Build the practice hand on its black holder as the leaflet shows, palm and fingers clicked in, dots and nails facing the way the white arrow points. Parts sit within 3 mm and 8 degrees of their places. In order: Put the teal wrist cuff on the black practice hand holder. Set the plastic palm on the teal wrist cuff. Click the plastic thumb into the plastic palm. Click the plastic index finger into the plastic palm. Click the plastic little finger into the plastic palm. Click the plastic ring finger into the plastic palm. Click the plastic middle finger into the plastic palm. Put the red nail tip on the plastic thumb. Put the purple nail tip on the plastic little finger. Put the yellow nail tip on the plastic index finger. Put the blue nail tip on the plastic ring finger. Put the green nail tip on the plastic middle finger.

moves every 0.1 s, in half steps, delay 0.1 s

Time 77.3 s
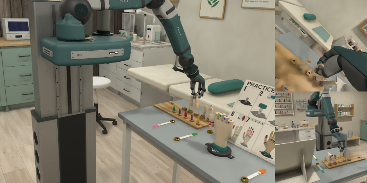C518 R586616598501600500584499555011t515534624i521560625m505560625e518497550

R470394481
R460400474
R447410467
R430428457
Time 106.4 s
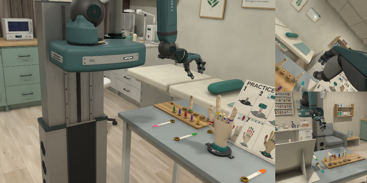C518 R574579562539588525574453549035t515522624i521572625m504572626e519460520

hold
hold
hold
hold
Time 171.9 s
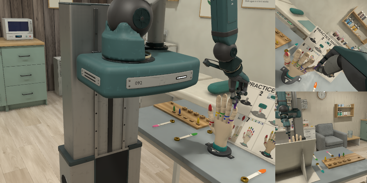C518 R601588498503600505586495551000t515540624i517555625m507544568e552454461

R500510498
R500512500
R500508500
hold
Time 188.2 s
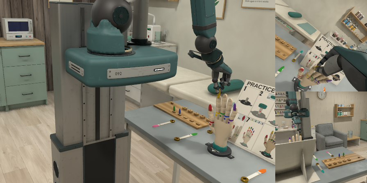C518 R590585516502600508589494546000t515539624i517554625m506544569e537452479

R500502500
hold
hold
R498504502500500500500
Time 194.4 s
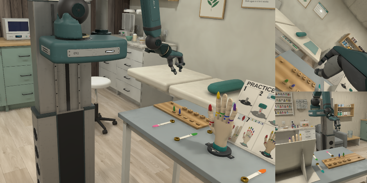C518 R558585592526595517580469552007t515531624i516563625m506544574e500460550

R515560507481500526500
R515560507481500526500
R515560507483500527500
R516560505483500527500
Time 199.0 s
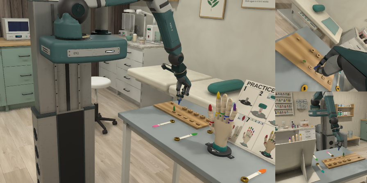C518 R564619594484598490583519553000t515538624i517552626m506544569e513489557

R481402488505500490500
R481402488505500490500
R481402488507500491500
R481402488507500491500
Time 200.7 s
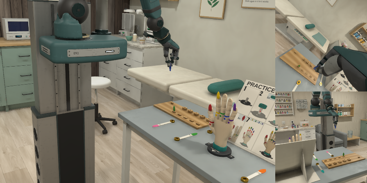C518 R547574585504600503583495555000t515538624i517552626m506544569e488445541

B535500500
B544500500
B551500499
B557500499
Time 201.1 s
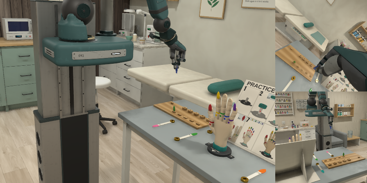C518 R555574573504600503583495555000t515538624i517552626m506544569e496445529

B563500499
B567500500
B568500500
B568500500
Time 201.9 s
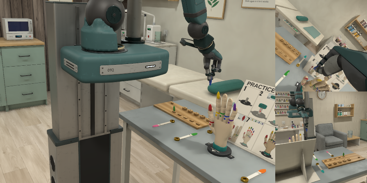C518 R585574526504600503584495555000t515538624i517552626m506544569e526445483

B545500500
B536500500
B526500500
B516500500
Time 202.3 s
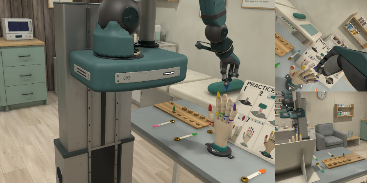C518 R596574509504600503584495555000t515538624i517552626m506544569e537445466

hold
hold
R498502502 B500500500
R500512498498500502500
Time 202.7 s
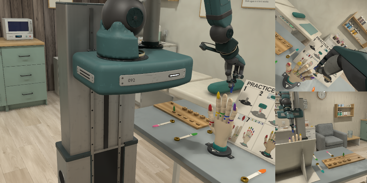C518 R598574505504600503584495555000t515538624i517552626m506544569e539445462

R503524492496498504500
R501530492494498503500
R498530496494498503500
R498518496
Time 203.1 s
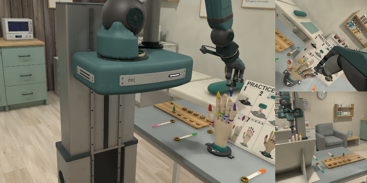C518 R598578504502600500583498556000t515538624i517552626m506544569e541447463

hold
hold
hold
hold
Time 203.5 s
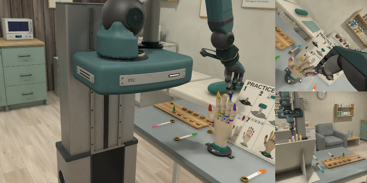C518 R598581504501600499583500556000t515538624i517552626m506544569e543449464

hold
R500500500
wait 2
R500506502
R500512504502500500500
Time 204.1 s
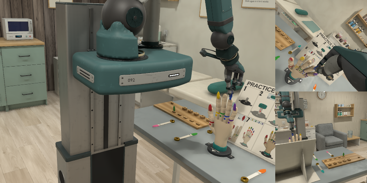C518 R598581504501600499583500556000t515538624i517552626m506544569e543449464

R500516504
R500516502
hold
R498502500
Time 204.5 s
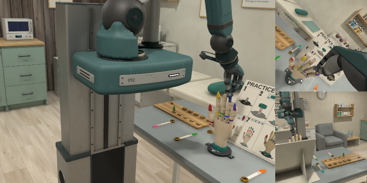C518 R598584505501600499583500556000t515538624i517552626m506544569e545451466

hold
hold
R500506498
R498510498
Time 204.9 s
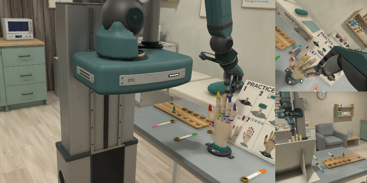C518 R598584505501600499583500556000t515538624i517552626m506544569e545451466

R498508498
hold
hold
Rt500502499i500498499
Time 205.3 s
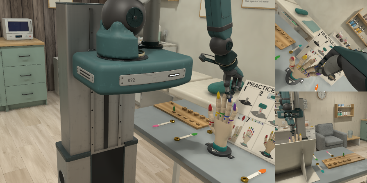C518 R598585504501600499583499556000t515538624i517552626m506544569e546452466

Rt500499500i500499500
Rt500498500i500502500
Rt500496500i500504500
Rt500492500i498513500m500500501
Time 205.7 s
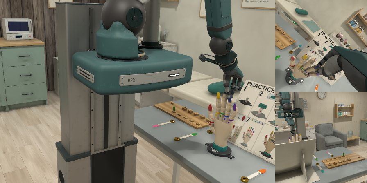C518 R597586504501600499583499556000t515536624i516553626m506544569e546452466

Rt500495500i498516500m500500503
Rt500498500i498515498m500500504
Ri500504498
Ri500497500m500500502
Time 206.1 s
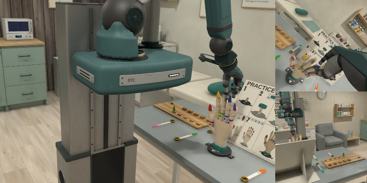C518 R597586504501600499583500556010t515531624i515568625m506544572e546452466

Ri500495500
Ri500496500m500500501
Ri500498500
hold
hold
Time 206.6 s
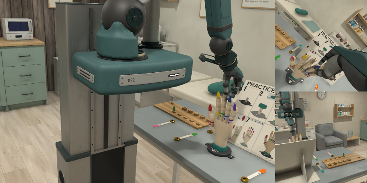C518 R598586504501600499583500556007t515531624i515563625m506543574e546452466

R500484500502500498500
R500458502502500496500
R504452504507500491500
R507464509512500481500
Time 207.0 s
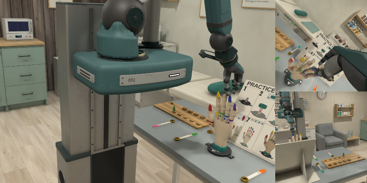C518 R598580505504600501583497556007t515531624i515563625m506543574e543450465

R511480513516500475500
R514488517521500474500
R514492517521500472500
R513494515521500472500
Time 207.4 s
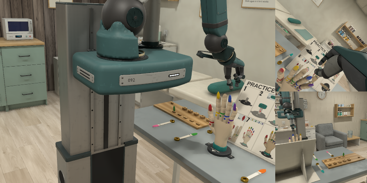C518 R601575508521597514580475554007t515531624i515563625m506543574e542449465

R509494513519500474500
R509494511516500479500
R505498507509500485500
hold
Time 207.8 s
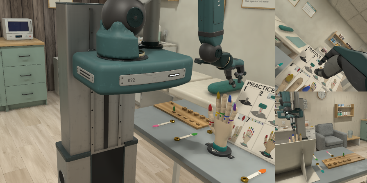C518 R604574511537589525574455550007t515531624i515563625m506543574e546454468

R500500502502500498500
hold
hold
B498500500
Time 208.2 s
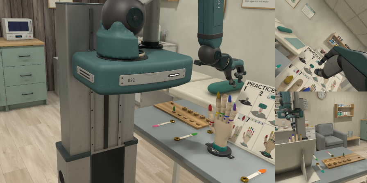C518 R604574512539588526573453549007t515531624i515563625m506543574e547455469

B491500500
R498500500 B481500500
B472500500
B463500500
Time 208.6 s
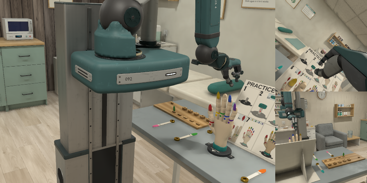C518 R602574516539588527573453549007t515531624i515563625m506543574e545455472

B454500500
B447500500
B441500500
B437500500
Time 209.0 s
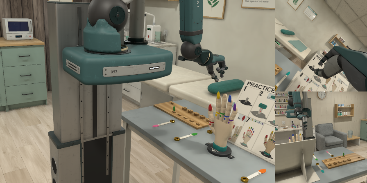C518 R590574534539588526573453549007t515531624i515563625m506543574e535455488

B433500500
B431500501
B431500501
B432500500
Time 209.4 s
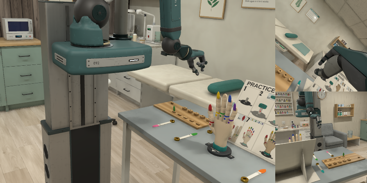C518 R574574558539588526573453549007t515531624i515563625m506543574e520455512

B436500500
B440500500
B445500500
B451500500
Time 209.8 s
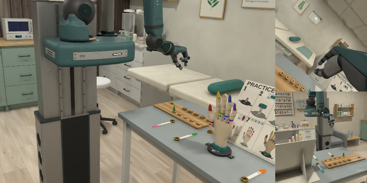C518 R560574582539588526573453549007t515531624i515563625m506543574e504455536

B459500500
B468500500
B477500500
B487500500
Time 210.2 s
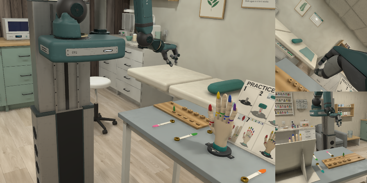C518 R551574596539588526573453549007t515531624i515563625m506543574e494455551

hold
hold
R504514500495500506500 B500500500
R505530507491500513500
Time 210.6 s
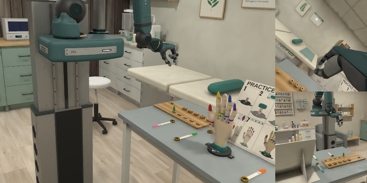C518 R550574597539588526573453549007t515531624i515563625m506543574e493455554

R507544511488500519500
R509550509486500521500
R511552507484500523500
R511554509484500523500
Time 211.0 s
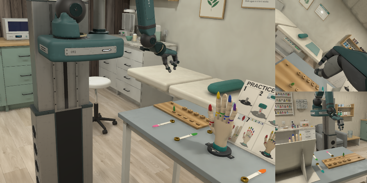C518 R551585599525595517579469553007t515531624i515563625m506543574e495459556

R509554511484500523500
R511552511484500523500
R511554509484500523500
R511554509484500523500
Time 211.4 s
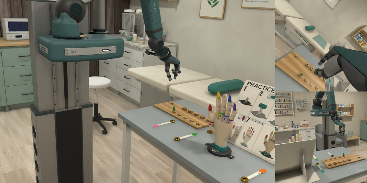C518 R553597601508600506582490556007t515531624i515563625m506543574e499465559

R511554509484500523500
R511554509484500523500
R511556509484500521500
R511554509486500521500
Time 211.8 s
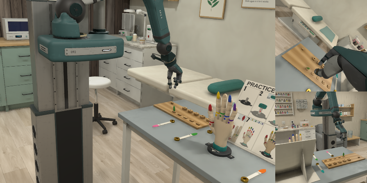C518 R555609602491599494582511556007t515531624i515563625m506543574e503474562

R507542509488500517500
R505530507491500511500
R504516502495500506500
hold
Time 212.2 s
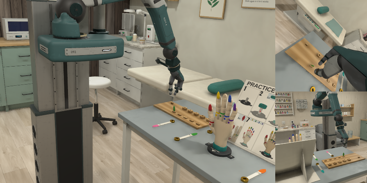C518 R556618604479597486580525555007t515531624i515563625m506543574e506485565

R500500498500500500500
hold
hold
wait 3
R506520505
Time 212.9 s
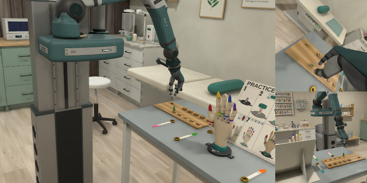C518 R556618603479597486580526555007t515531624i515563625m506543574e507486565

R513544507
R517556508
R519558508
R512552505
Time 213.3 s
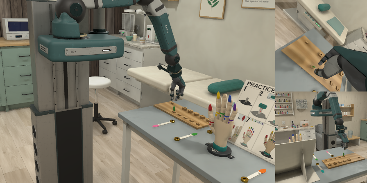C518 R559627605478596485580526555007t515531624i515563625m506543574e508494566

R504542502
R502534502
R500530500
R500518498
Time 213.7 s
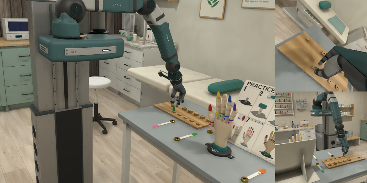C518 R560636606478597485580526555007t515531624i515563625m506543574e510504567

hold
R498500500
hold
hold
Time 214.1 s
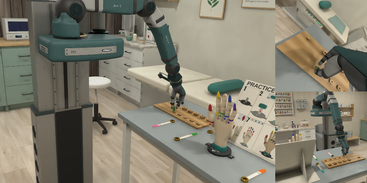C518 R560638606479597485580526555007t515531624i515563625m506543574e510506567

hold
Rt500504500i501495500
hold
Rt500504500i501495500
Rt500504500i500495500
Rt500504500i500495500
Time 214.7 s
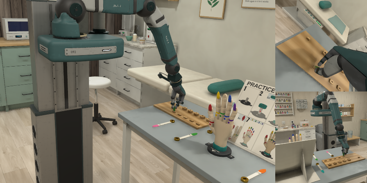C518 R560638606479597485580526555001t515535624i516558625m506543574e510506567

Rt500504500i501495500
Rt500504500i501495500
Rt500502499i501497499
Rt500504498i500496498m500500498
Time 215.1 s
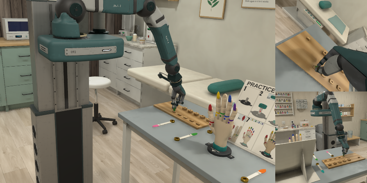C518 R560638606479597485580526555000t515538625i517554626m506543574e510506567

Rm500500497
Ri500499499m500500497
Rm500500497
hold
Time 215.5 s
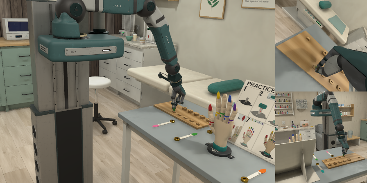C518 R560638606479597485580526555000t515537624i517551625m506544571e510506567

hold
R500484500
R498466498
R492442495502500496500
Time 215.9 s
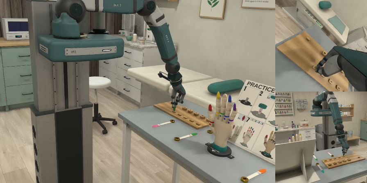C518 R560636606479597486580526555000t515537624i517551625m506544569e510505567

R487424491505500492500
R485408489507500493500
R483404488507500493500
R481402488507500491500
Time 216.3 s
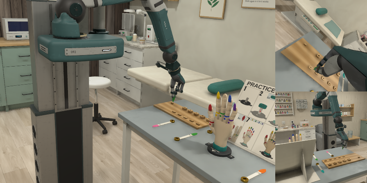C518 R558618604484598489581519555000t515537624i517551625m506544569e507489565

R481402486507500491500
R481402486507500493500
R481402488505500492500t502505499m500500499
R481402488507500491500
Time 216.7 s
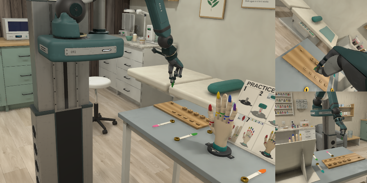C518 R554597601492600495582510556000t515537624i517551625m506544569e500468560

R479404486507500491500
R470414479507500491500
R461428470507500491500
R457454468507500491500
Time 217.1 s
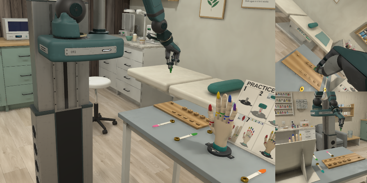C518 R548577597500600500583500556000t516537625i517551625m506544568e490452553

R459480470505500492500
R476494482
hold
hold
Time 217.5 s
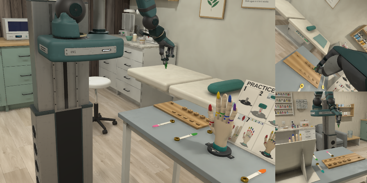C518 R542573592505600503583494556000t516537625i517551625m506544568e483444548

hold
hold
B505500500
B515500500
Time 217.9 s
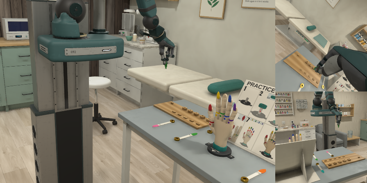C518 R542573592504600503583495556000t516537625i517551625m506544568e483444548

B527500500
B537500500
B546500500
B553500500
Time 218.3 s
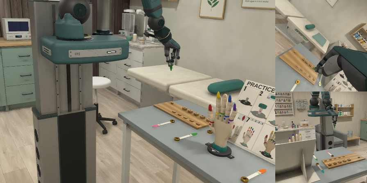C518 R549573581504600503583495556000t516537625i517551625m506544568e489444539

B559500499
B564500499
R500500498 B566500499
B567500500
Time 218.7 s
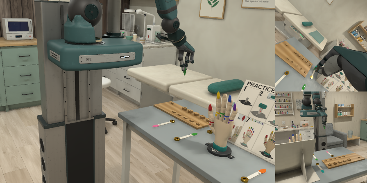C518 R563573559504600503583495556000t516537625i517551625m506544568e502444518

B566500500
B563500500
B557500499
B551500499
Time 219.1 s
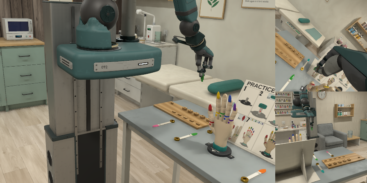C518 R578573535504600503583495556000t516537625i517551625m506544568e517444494

B543500500
B534500500
B524500500
B512500500
